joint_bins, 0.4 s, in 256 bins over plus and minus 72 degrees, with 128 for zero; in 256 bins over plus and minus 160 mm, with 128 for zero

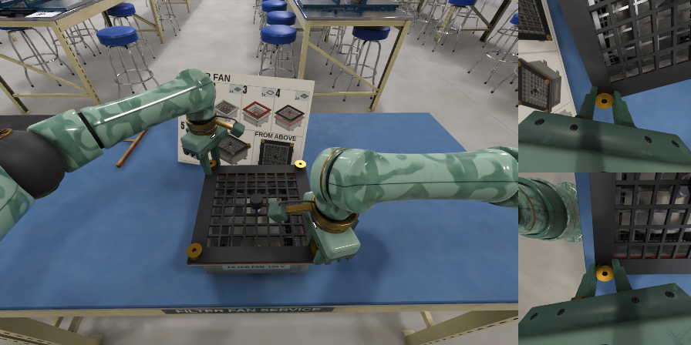R joints 85 36 -90 128 113 -109 24, 347 -110 125, 0 1 -100, 97 23 1, 27. L joints 86 19 -82 66 115 -110 -38, 581 127 126, -1 -1 -100, -87 49 0, 27. Torso joints 333. Base. Head 0 46. Camera 147 1 551, 69 0 -72, 0 -100 0

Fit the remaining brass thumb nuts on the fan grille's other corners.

138 127 118 128 126 139 205 0 123 126 139 127 124 120 48 0 128 128 128 128 128 128
